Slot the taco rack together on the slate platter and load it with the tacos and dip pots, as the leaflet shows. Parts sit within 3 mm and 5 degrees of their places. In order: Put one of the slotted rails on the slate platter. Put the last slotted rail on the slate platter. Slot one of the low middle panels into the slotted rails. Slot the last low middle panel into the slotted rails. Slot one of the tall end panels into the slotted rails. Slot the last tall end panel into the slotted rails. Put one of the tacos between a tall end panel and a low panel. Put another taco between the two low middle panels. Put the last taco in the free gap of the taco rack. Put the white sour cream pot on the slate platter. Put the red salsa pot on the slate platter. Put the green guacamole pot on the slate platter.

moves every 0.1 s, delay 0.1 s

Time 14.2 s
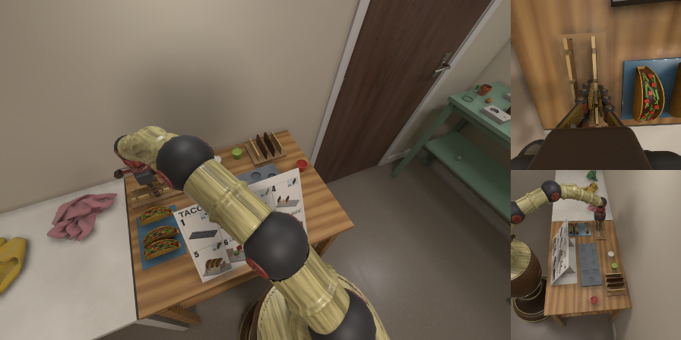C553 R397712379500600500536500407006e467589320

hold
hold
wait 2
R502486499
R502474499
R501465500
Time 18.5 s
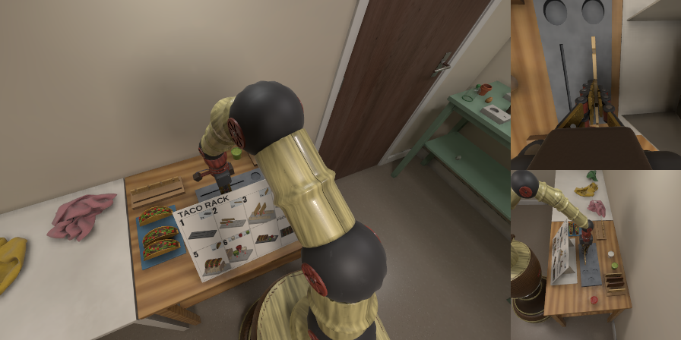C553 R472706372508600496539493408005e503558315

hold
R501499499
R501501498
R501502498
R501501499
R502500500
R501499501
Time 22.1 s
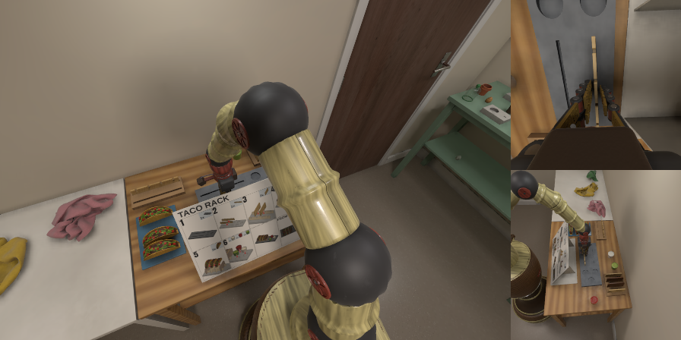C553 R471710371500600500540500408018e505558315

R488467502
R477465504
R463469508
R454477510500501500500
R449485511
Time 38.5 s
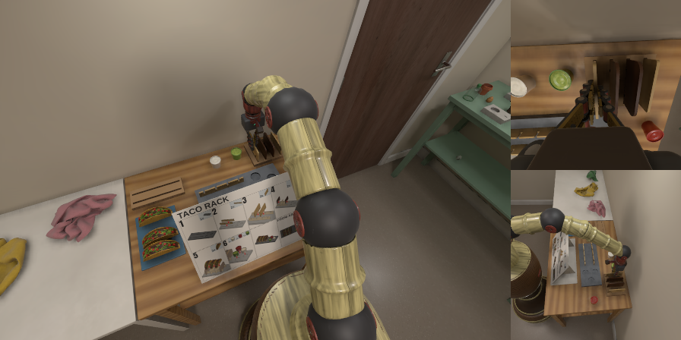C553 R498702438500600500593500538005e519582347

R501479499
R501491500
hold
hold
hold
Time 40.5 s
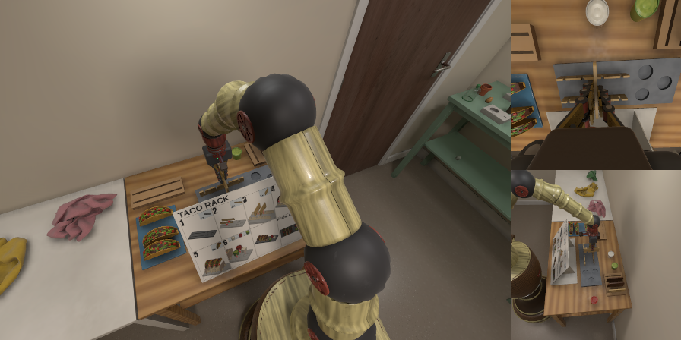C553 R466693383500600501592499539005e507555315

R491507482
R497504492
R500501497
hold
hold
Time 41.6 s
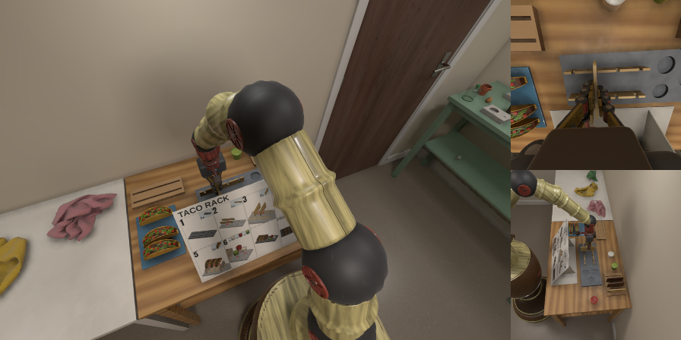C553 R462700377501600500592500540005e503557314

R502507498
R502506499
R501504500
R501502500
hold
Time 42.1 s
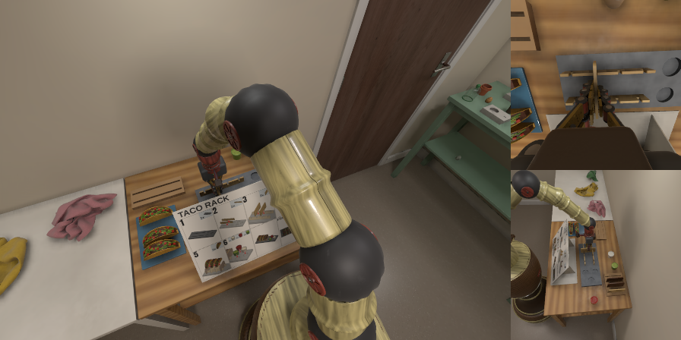C553 R462704377500600500592500540005e502559316

hold
R501500499500500500514
R501499499500500500512
hold
hold
hold
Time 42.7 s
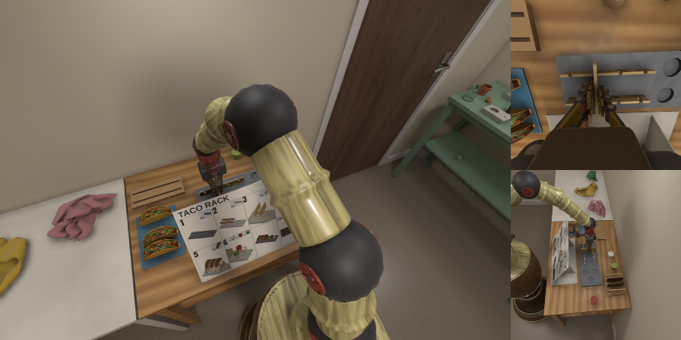C553 R461705377500600500592499540014e501559316

hold
hold
R502498499
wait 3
R501487500
R503475501
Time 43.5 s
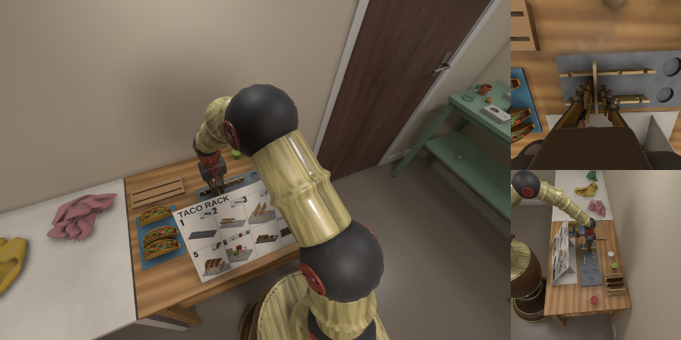C553 R462705377500600500592500540018e502559316

R508462508
R516458515
R525461528500501500500
R532471536
R537482541
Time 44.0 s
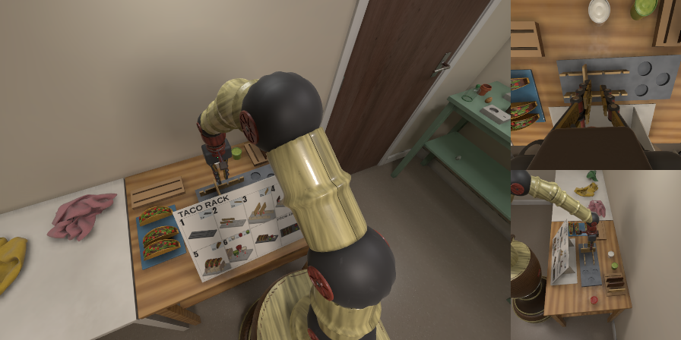C553 R469687386500600501592500539018e508552313

R538488543
R539492543
R539494542
R539497542501501500500
R539499543
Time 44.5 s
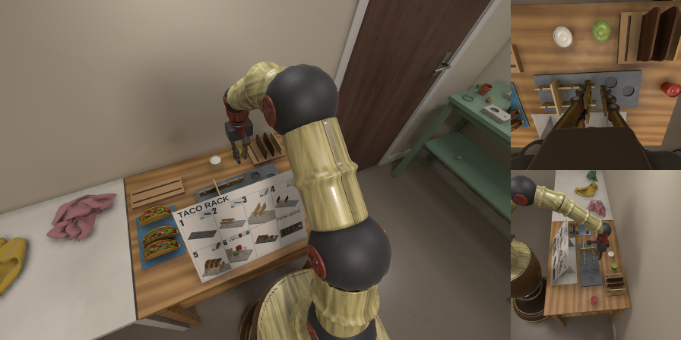C553 R487683406500600500592500539018e516555321

R539502543
R539503543
R538504543
R538506542501501499500
R538507542
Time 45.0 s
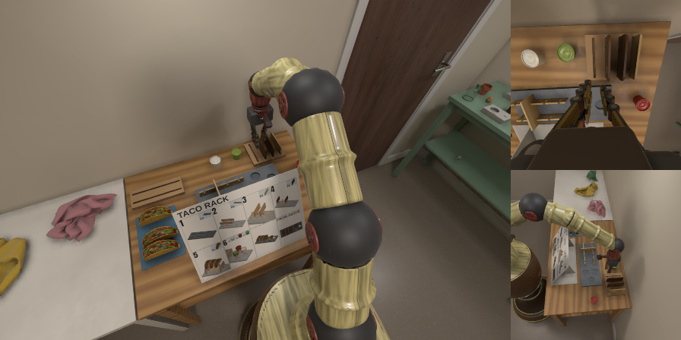C553 R506685428500600500592500539018e524564335

R538509542
R536511539
R532513534
R522513524
R513512513
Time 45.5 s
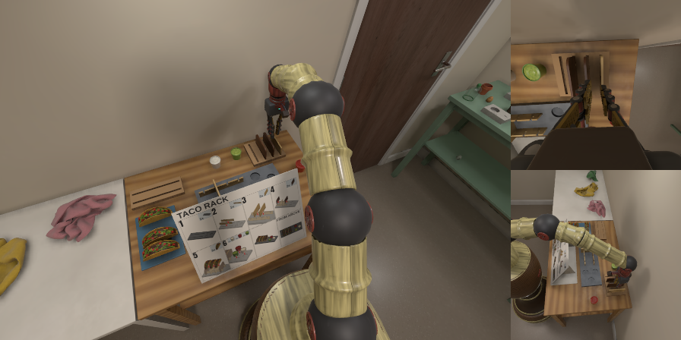C553 R524691447500600500593500538018e531579348

R504507504501500500500
hold
hold
hold
hold
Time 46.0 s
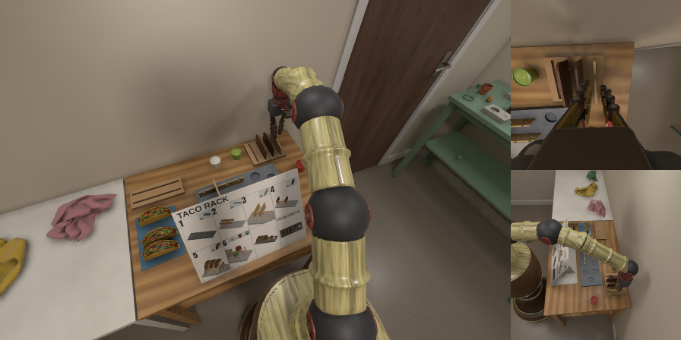C553 R526694449500600500593500538018e533584351

hold
hold
R499498499
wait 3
R500508498
R501518498
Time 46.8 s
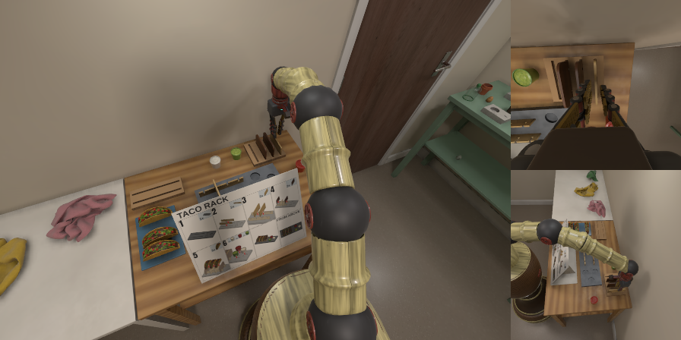C553 R525694450500600500593500538018e532584351

R501526498
R500525499
R500521499
R500515498500500500482
R500506499
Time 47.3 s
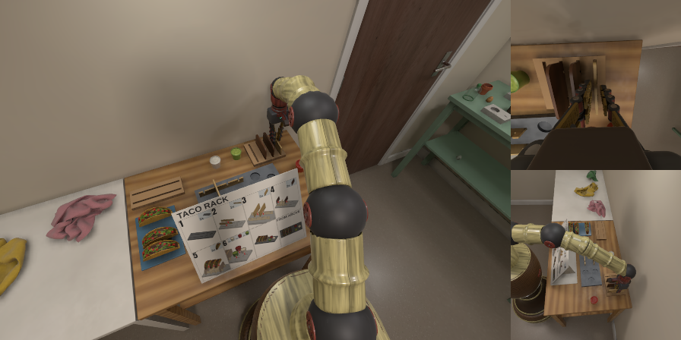C553 R525706449500600500593500538018e532590354

R500502498
R500499499
hold
hold
hold
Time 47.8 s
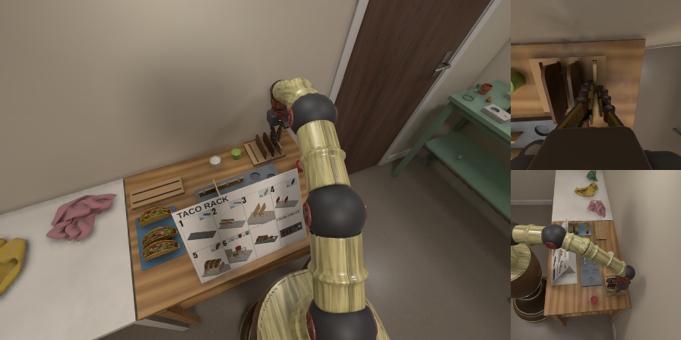C553 R525708449500600500593500538006e532591355

hold
hold
R500487498
R500475498
R500465499
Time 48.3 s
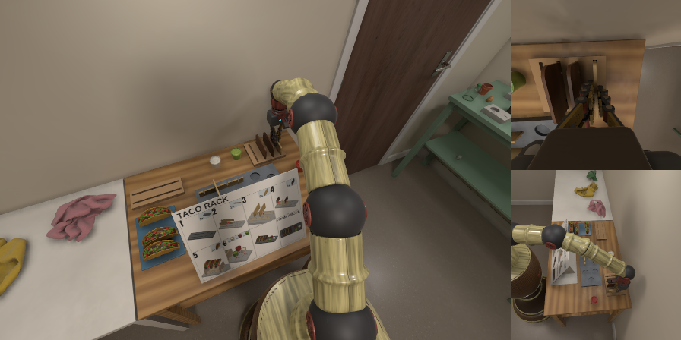C553 R525707449500600500593500538005e532590354

R500467498
R500479498
R500491499
hold
hold
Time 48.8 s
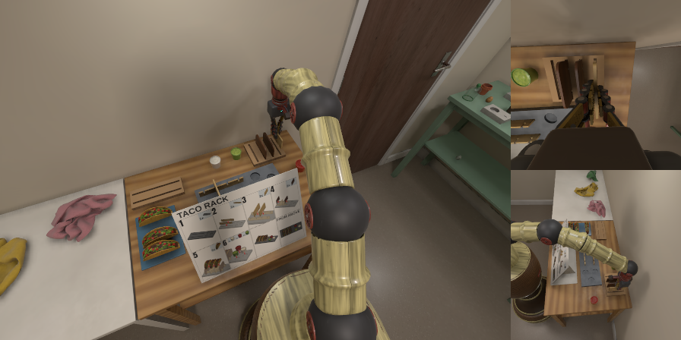C553 R525695449500600500593500538005e532584352

hold
hold
hold
R501497498
hold
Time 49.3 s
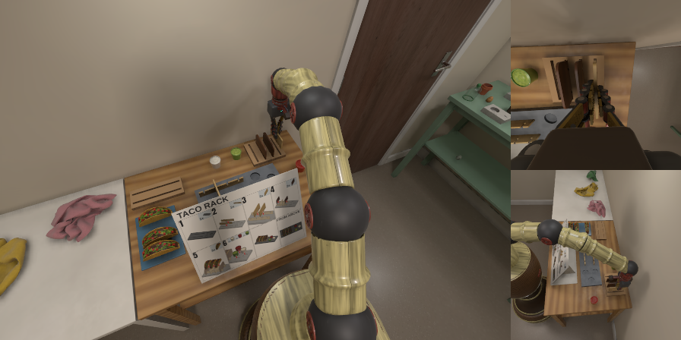C553 R525695449500600500593500538005e532584352

hold
hold
hold
R498489497
R496479493
R488469482
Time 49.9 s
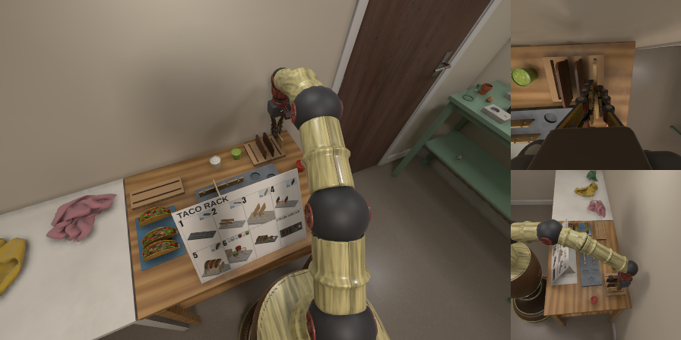C553 R525695449500600500593500538005e532584351

R479469470
R471474461
R468482457
R466490456
R467494456
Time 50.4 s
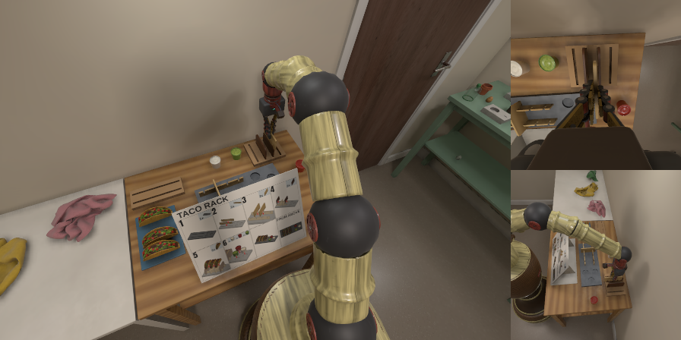C553 R515682435500600501593499538005e528568339

R467498455499499500500
R467499454
R467502454
R468504455
R468507456
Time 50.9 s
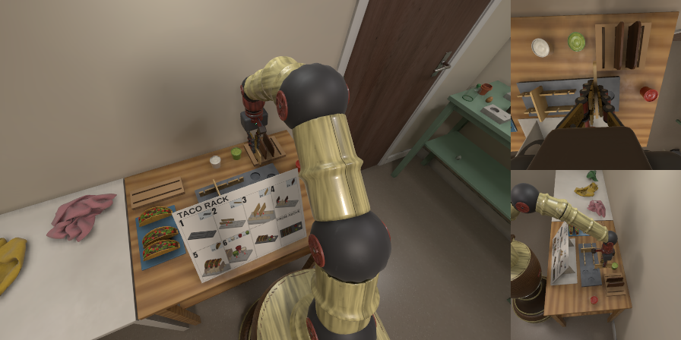C553 R497681414501600501592499538005e521557325

R468508456499499501500
R469511456
R470513457
R472517460
R476519466
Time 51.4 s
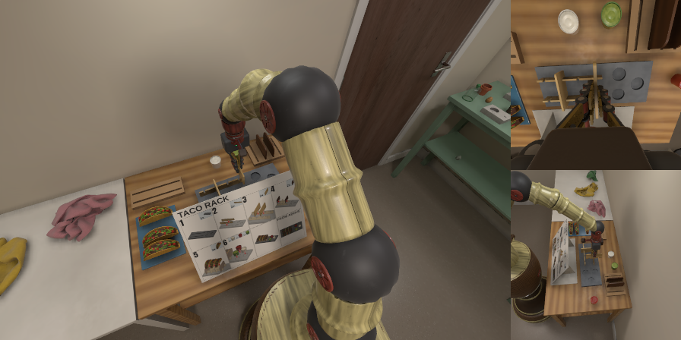C553 R481687392501600500592499539005e514553315

R484518477
R492514487
R498507495
hold
hold
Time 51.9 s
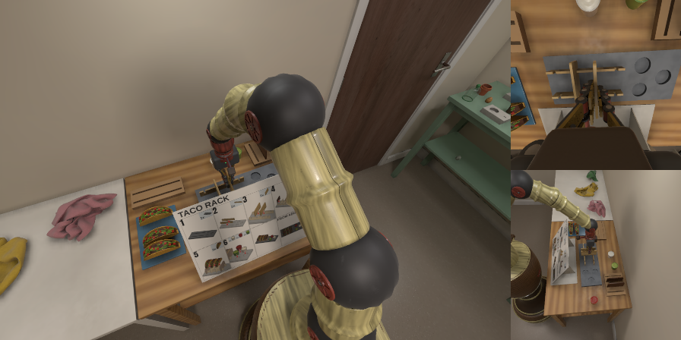C553 R473695382500600500592500539005e510554314

hold
hold
hold
R502499500
hold
R502499500
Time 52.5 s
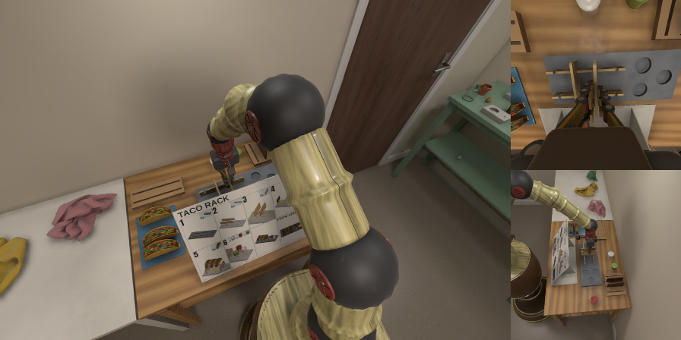C553 R473695382500600500592500539005e510554314

hold
hold
R501506500
R501513499500499500500
R501515499
R501512500
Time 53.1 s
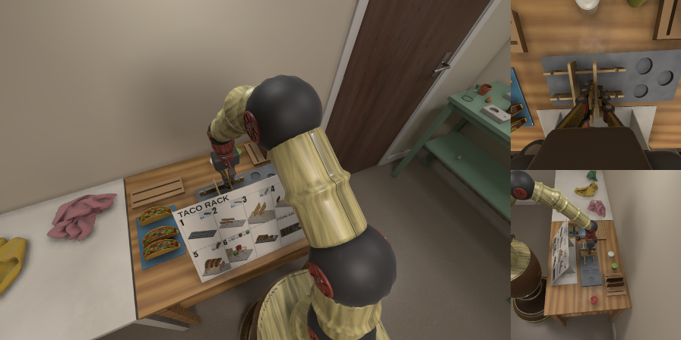C553 R473698383500600500592500539005e509556316

R501509499501500500500
R502508499
R501506499
R501505500
hold
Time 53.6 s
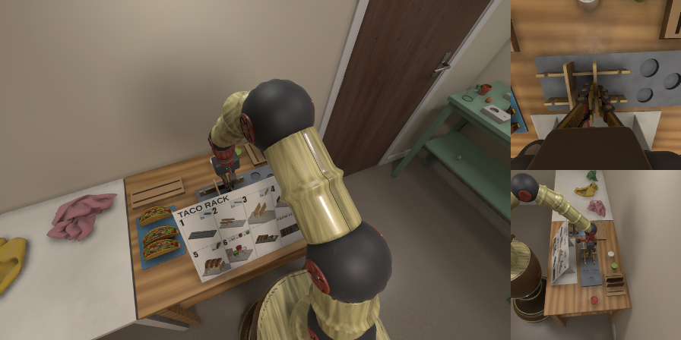C553 R473704382501600500592499540005e508559318

hold
R501500499500500500514
R501500499500500500512
hold
hold
hold
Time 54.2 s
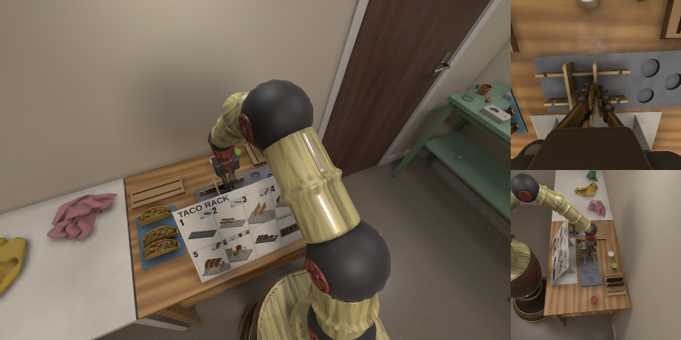C553 R473704383501600500592499540005e507559318

R502498499
R502497499
hold
hold
hold
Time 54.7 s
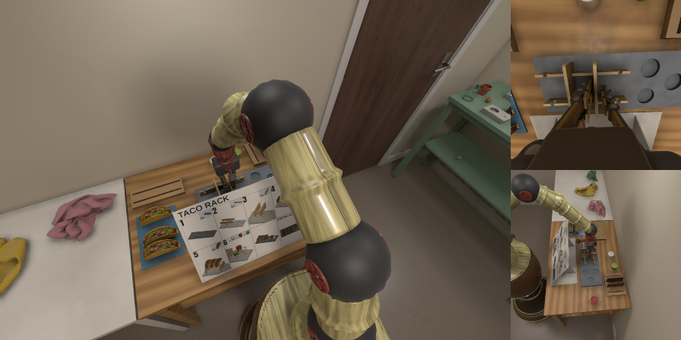C553 R473705382501600500592499540018e507559318

R501488500
R502476501
R505462507
R510456514
R516459527500501500500
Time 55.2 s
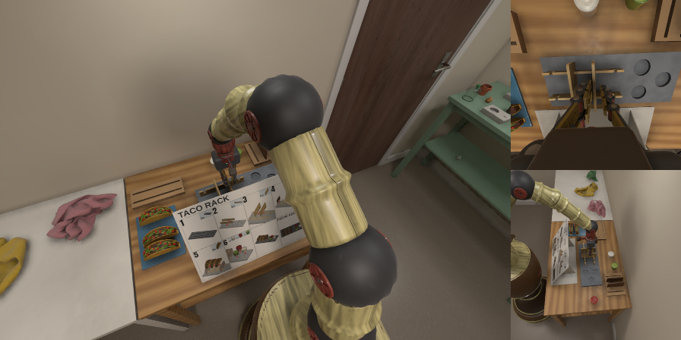C553 R474695384501600500592499540018e510555315

R522468537
R526480544
R528487548
R528494548500501500500
R528498548
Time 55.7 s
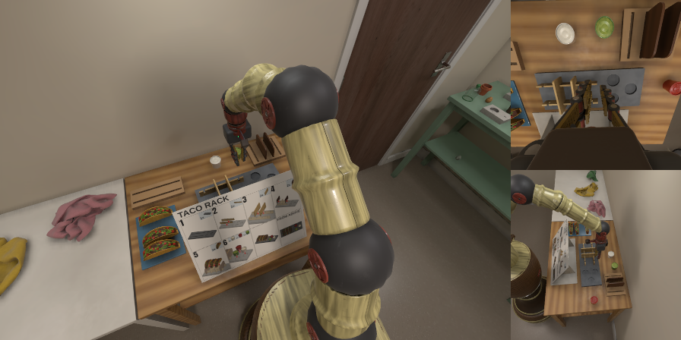C553 R486683404500600500592500539018e516555320

R529502548
R529504548
R528507547501501500500
R527509546
R526513544
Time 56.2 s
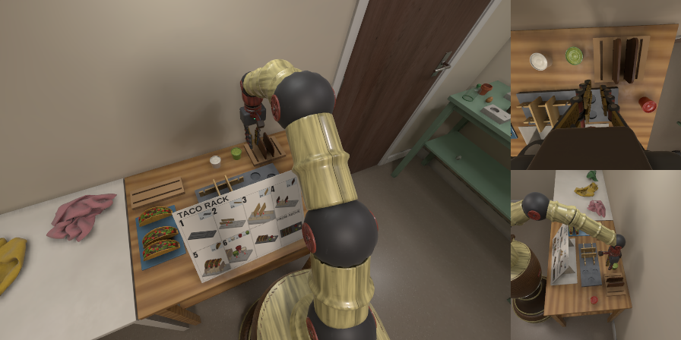C553 R499685428500600499593500538018e520566335

R523514539
R516515525
R508513514
R503508503
hold
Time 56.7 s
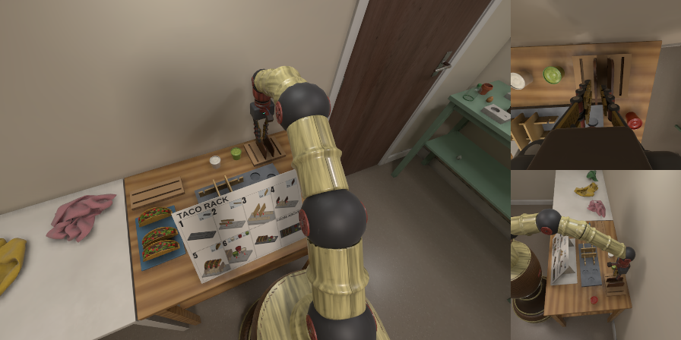C553 R507693442500600499593500538018e524579346

hold
hold
R500499499
hold
hold
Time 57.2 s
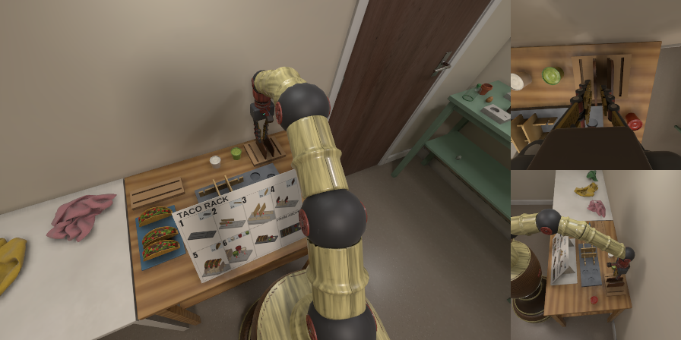C553 R507693442500600500593500538018e524579347

R500498498
hold
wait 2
R500510499
R501520499
R501525498
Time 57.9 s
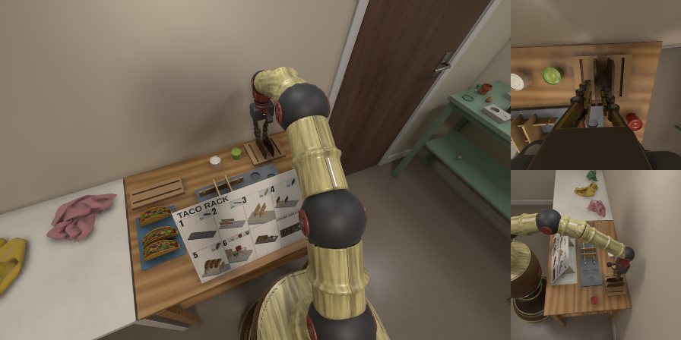C553 R507694442500600500593500538018e523580347

R501517500501501500482
R500508499
R501502498500500500500
hold
R501499499
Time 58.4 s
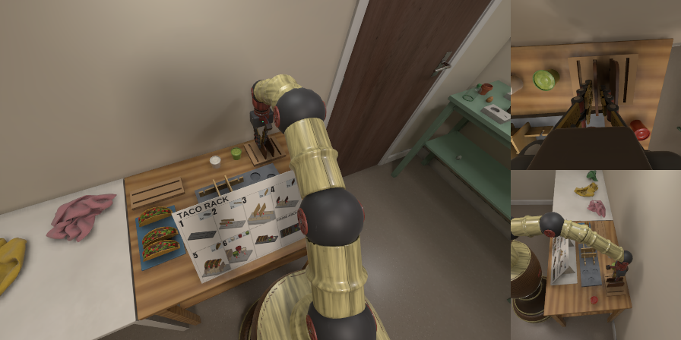C553 R507703442500600500593500537012e523584349

Re499503506
hold
hold
hold
hold
R501487499
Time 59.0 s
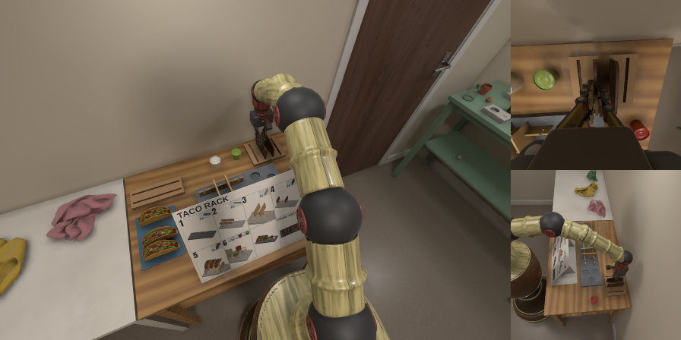C553 R507703442500600500593500537005e523583350

R501475499
R501465499
R501468497
R501479498
hold
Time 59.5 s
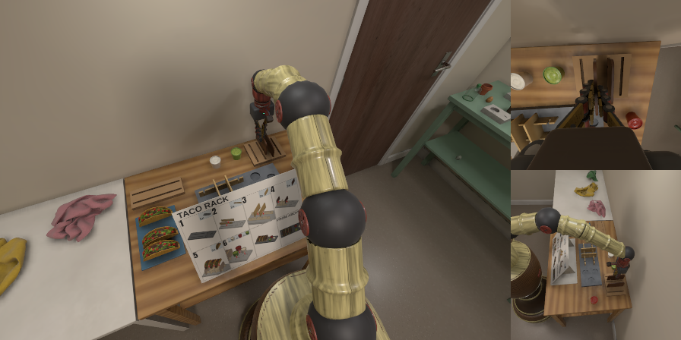C553 R507691442500600500593500537005e524578347

R500499500
hold
hold
hold
R501497498
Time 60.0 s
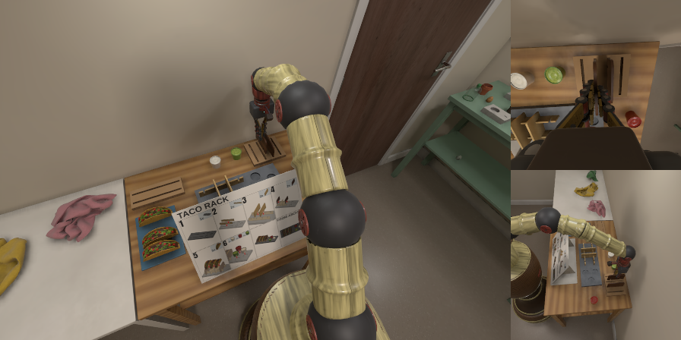C553 R507691442500600500593500537005e524578346

R502497498
hold
hold
hold
R495495491
R487491482
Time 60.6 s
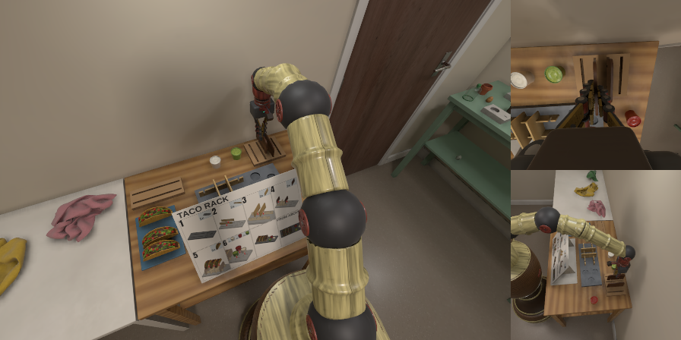C553 R507690442500600500593500537005e524577346

R477487470
R471485461
R467486456
R466486456
R466488457499499501500
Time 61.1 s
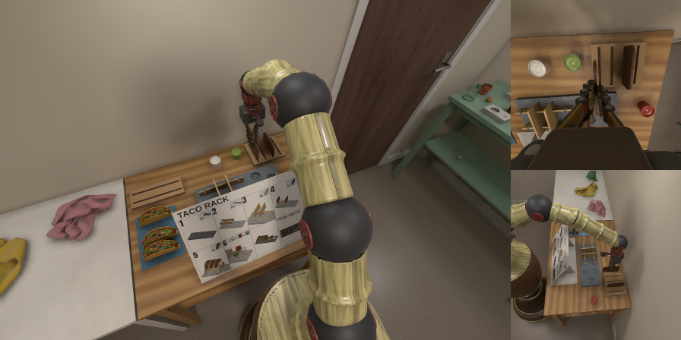C553 R496685428501600501593499537005e519566336

R467489457
R467490456
R467490455
R466491455
R466494455499499500500
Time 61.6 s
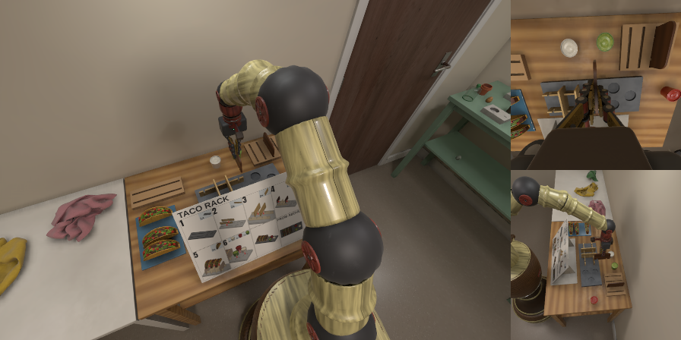C553 R478680406500600501592500538005e513556322

R466496456
R466498456
R467502456
R468506456
R471514461
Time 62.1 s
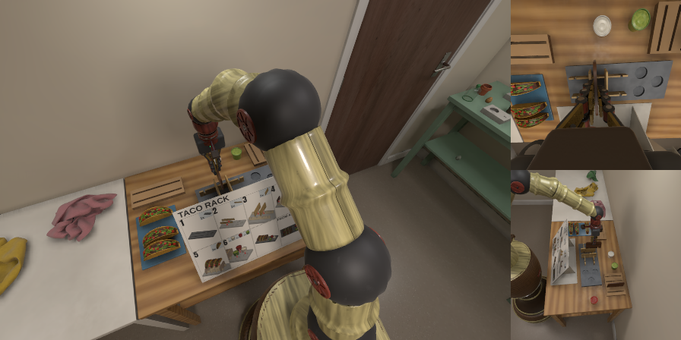C553 R460680385501600501592499539005e507551310

R476521469
R486523481
R494519491500499501500
R500510497
hold
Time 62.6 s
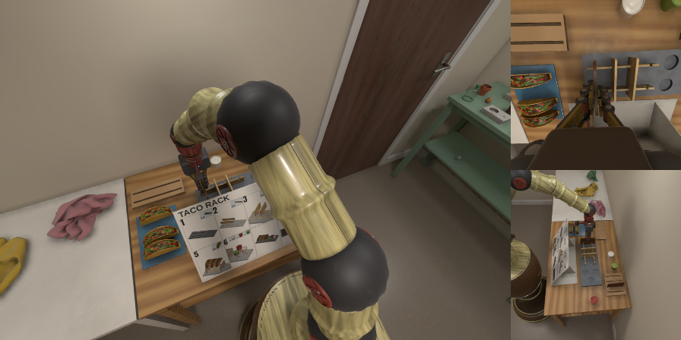C553 R450689372501600500592499539005e501553308

hold
R501504500
R500512501
R501515501
R501512501
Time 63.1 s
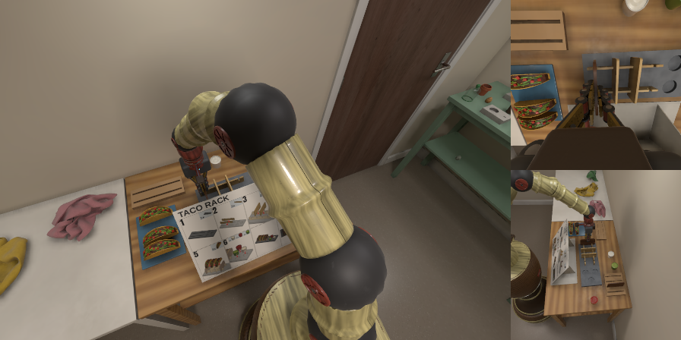C553 R450693372500600500592500540005e499555309

R502509499
R502508499
R501506499
R501504499
R501502499
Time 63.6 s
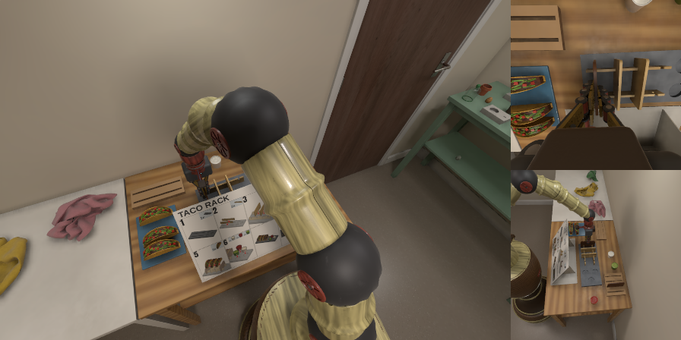C553 R450699372500600500592500540005e498557311

hold
hold
R501499499500500500514
R501498499500500500512
hold
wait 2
